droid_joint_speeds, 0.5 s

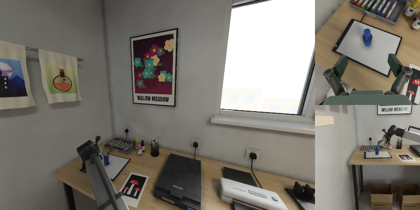R joints -66 105 194 194 -26 -68 -143, 515 835 159, 60 36 -71, 52 -86 0, 96. Torso joints 478. Base. Camera 41 205 663, 91 37 -19, 37 -93 0

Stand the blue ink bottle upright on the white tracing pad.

done
